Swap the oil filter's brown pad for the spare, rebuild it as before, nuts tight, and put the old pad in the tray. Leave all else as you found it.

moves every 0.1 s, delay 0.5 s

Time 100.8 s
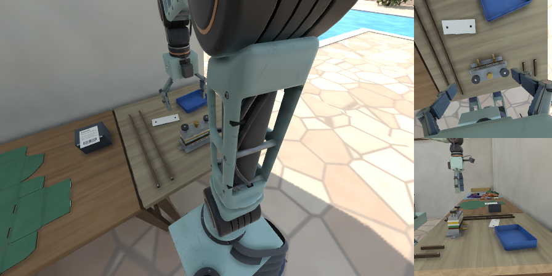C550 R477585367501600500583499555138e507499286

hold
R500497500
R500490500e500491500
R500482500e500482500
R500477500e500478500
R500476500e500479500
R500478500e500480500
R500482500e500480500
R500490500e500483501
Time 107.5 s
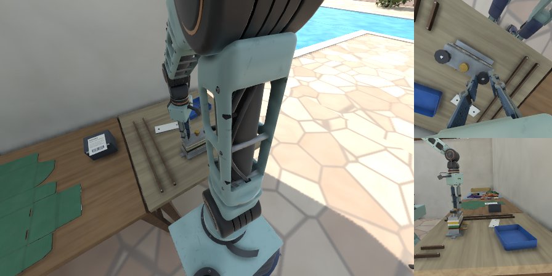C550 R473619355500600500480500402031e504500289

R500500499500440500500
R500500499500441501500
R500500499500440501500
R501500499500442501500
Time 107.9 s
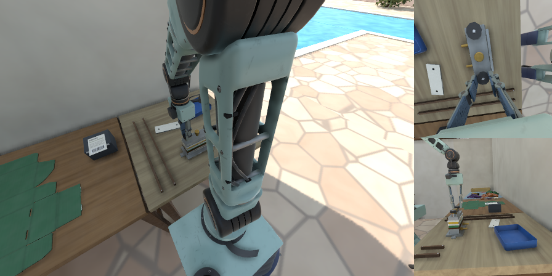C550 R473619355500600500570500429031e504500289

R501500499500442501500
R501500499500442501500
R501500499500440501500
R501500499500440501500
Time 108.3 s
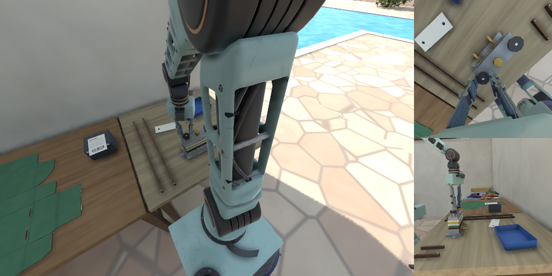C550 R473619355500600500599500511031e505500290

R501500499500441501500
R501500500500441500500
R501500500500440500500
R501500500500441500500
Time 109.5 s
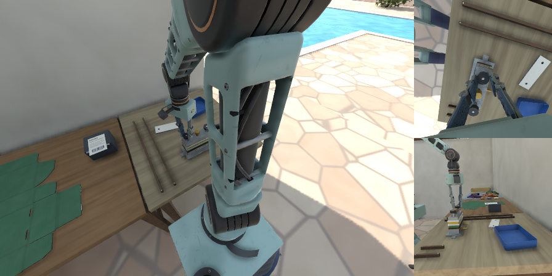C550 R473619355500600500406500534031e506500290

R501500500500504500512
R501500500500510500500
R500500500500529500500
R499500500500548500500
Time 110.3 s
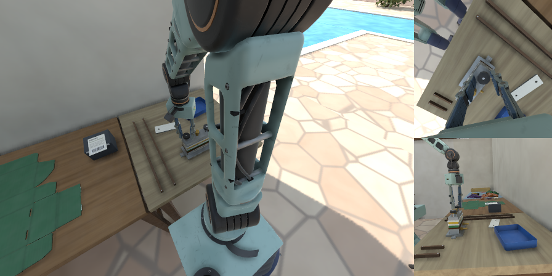C550 R474619355500600500401500517043e506500290

R500500500500557499500
R500500500499559499500
R500500500499557500500
R500500500500558500500
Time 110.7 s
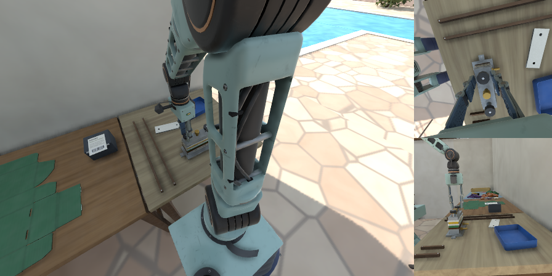C550 R473619355500600500448500586043e506500290

R500500500500558500500
R500500500500559500500
R500500500500558500500
R500500500499558500500
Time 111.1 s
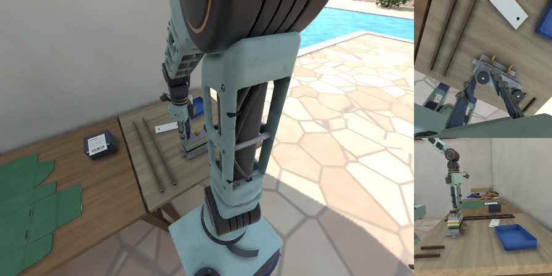C550 R473619355500600500522500597043e505500290

R500500500499558500500
R500500500500558500500
R500500500500557499500
R500500500500558499500
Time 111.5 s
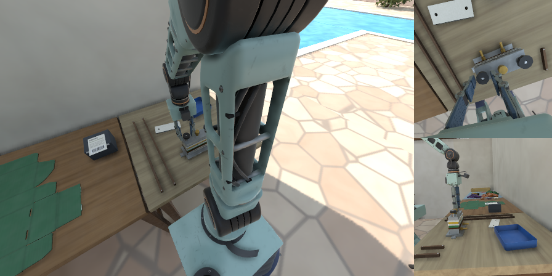C550 R473619355500600500594500534043e505500289

R500500500500558500500
R500500500500559500500
R500500500500558500500
R500500500500558500500
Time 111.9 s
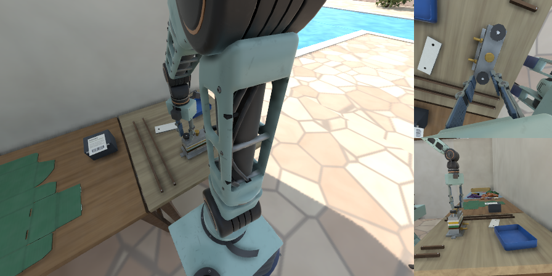C550 R473619355500600500586500448043e504500289

R500500500500558500500
R500500500499554500500
R500500500499534500500
R500500500500511500500
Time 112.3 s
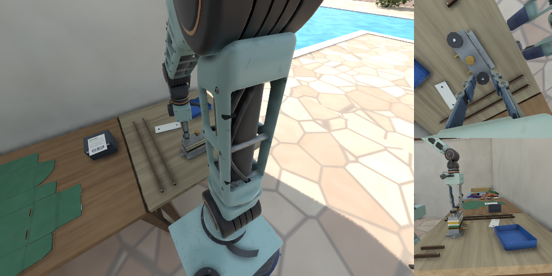C550 R473619355500600500514500401043e504500289

hold
R500500500
R500500500500499500482
R500500500500497500500
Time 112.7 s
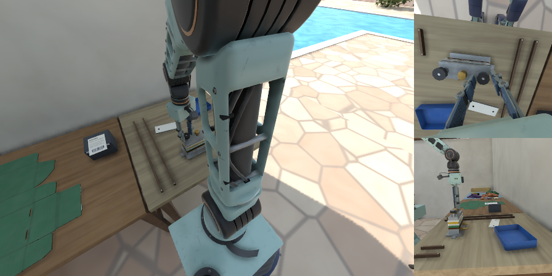C550 R474619355500600500443500418043e503500289

R500500500500491500500
R500500500500472500500
R500500500500452500500
R500500500501443500492
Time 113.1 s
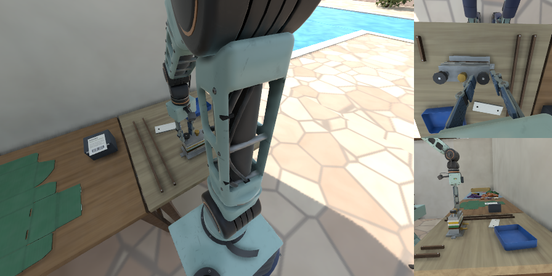C550 R474619355500600500435500424043e503500289

R500500500501443501500
R500500500500441501500
R500500500501441500500
R500500500501441500500
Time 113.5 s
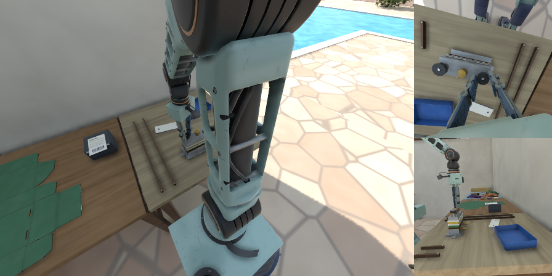C550 R473619355500600500452500412032e503500289

R500500500500441501500
R500500499500441501500
R500500499500442501500
R500500499500441500500
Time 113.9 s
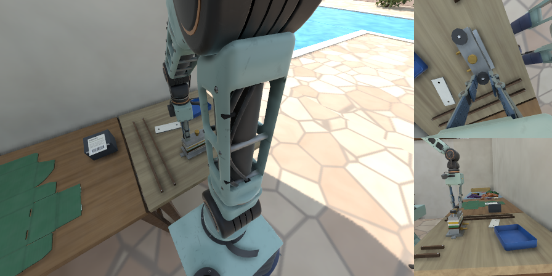C550 R473619355500600500546500411031e504500289

R500500499500441500500
R500500499500442501500
R501500499500443501500
R501500500500443500500
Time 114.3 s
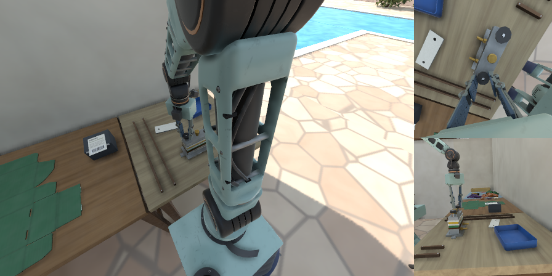C550 R473619355500600500598500480031e504500289

R501500500500442500500
R501500500500442500500
R501500500500441500500
R501500500501441500500
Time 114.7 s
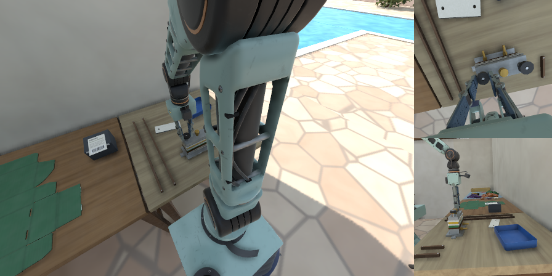C550 R473619355500600500577500564031e504500289

R501500500501441500500
R501500500501442500500
R501500500501441500500
R501500501501442501500
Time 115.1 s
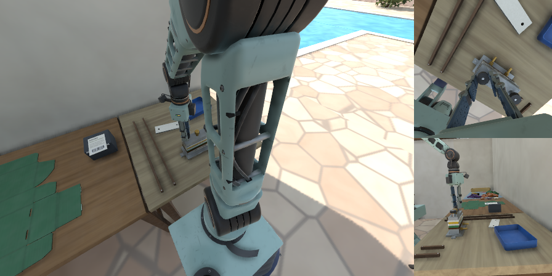C550 R473619355500600500512500599031e505500290

R501500501500446501500
R500500501500467500500
R500500501500488500500
hold
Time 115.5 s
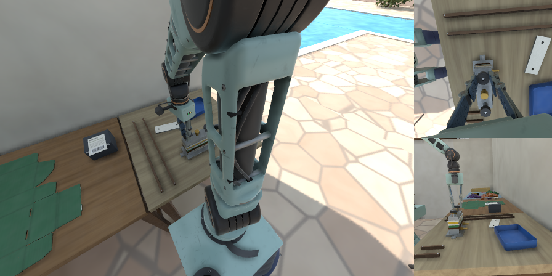C550 R473619355500600500422500563031e505500290

hold
R500500501501503500512
R500500501501510500500
R500500500500529500500
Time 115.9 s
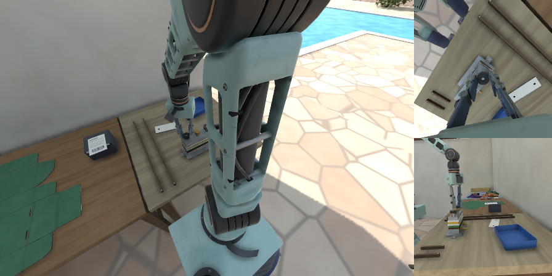C550 R473619355500600500400500505031e506500290

R500500499499548500500
R500500500499557500500
R500500500500558500500
R500500500500558500500
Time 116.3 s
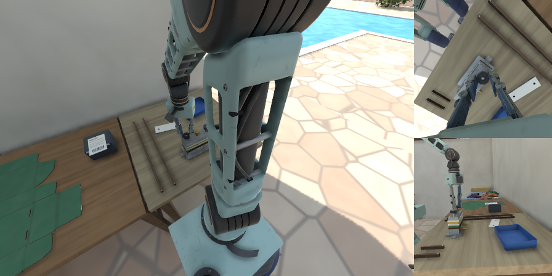C550 R473619356500600500400500508036e506500290

R500500500500557500500
R500500500500558499500
R500500500499558499500
R500500500499558500500
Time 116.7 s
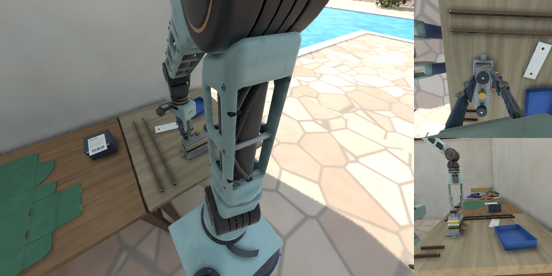C550 R473619356500600500431500572043e505500290

R500500500500559500500
R500500499500559500500
R500500500500559500500
R500500500500558500500
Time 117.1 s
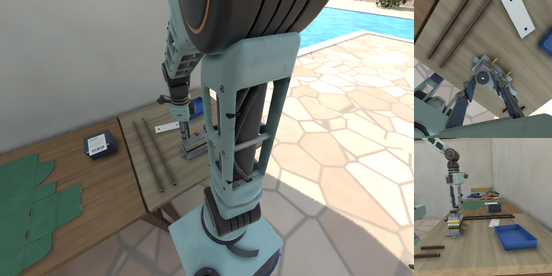C550 R473619355500600500510500599043e505500289

R500500500500558500500
R500500500499559500500
R500500500499559500500
R500500500500559500500
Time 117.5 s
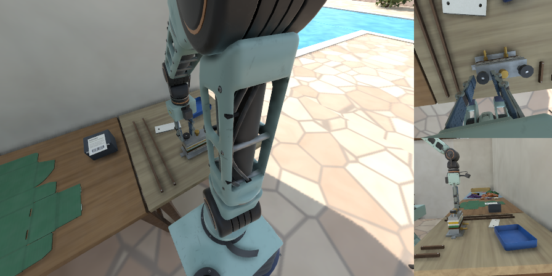C550 R473619355500600500578500563043e504500289

R500500500500557499500
R500500500500557500500
R500500500500557500500
R500500500499558500500
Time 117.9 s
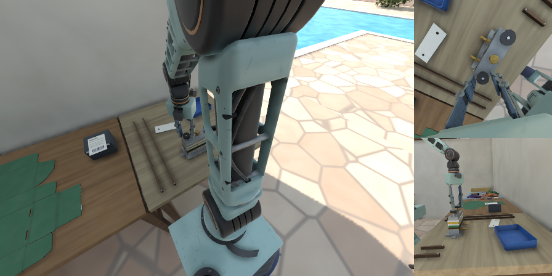C550 R473619355500600500595500468043e504500289

R500500500499559500500
R500500500500559500500
R500500500500554499500
R499500500500533500500
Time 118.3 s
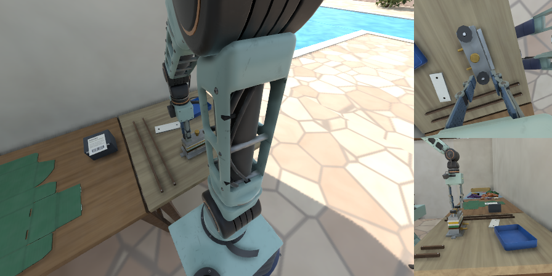C550 R473619355500600500546500411043e504500289

R500500500500512500500
hold
hold
R500500500500497500481
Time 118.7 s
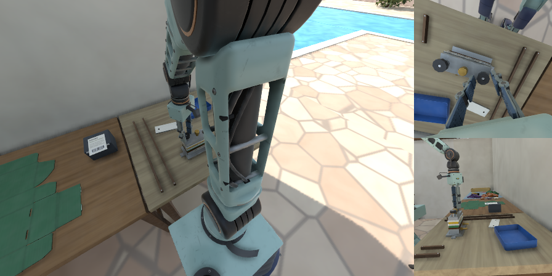C550 R474619355500600500460500408043e503500288

R500500500500491500500
R500500500500471500500
R500500501500452500500
R500500500500444500500
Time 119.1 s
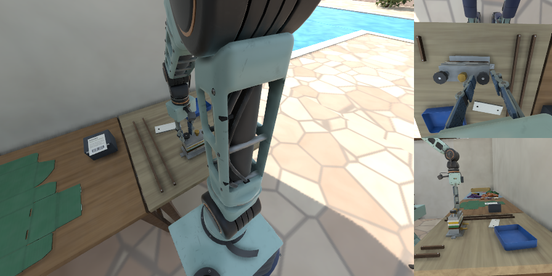C550 R473619355500600500435500424043e503500288

R500500500500441500500
R500500500500442501500
R500500500500442501500
R500500500501441501500
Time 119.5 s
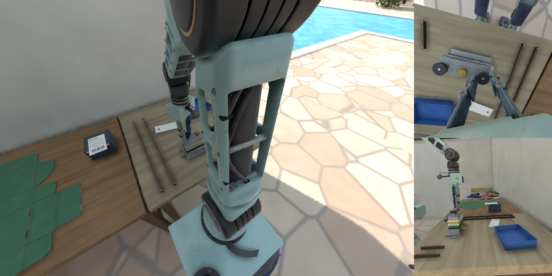C550 R473619355500600500452500412033e503500288

R500500500501442501500
R500500500501442501500
R500500500501442501500
R500500499500441501500
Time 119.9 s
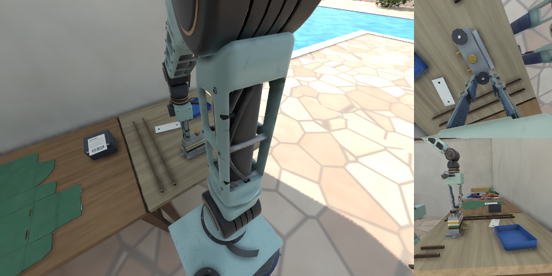C550 R473619355500600499546499411032e503500289

R500500499500443501500
R500500499500442501500
R500500500500441501500
R501500500500442500500e505500503
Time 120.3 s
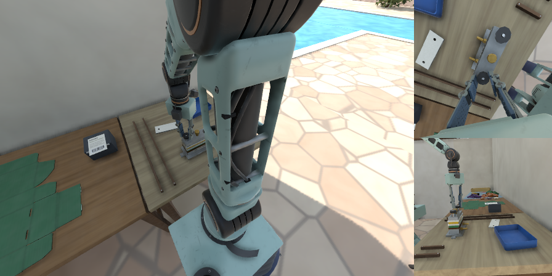C550 R473619356500600500598500480032e504500289

R501500500500440500500
R501500500500442500500
R501500500500442500500
R501500500500442500500
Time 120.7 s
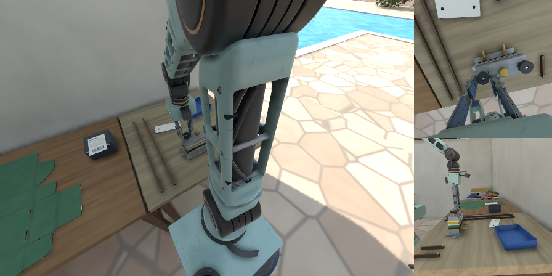C550 R473619355500600500578500563032e504500289

R501500500500442500500
R501500500500442500500
R501500500500442500500
R501500500500442500500
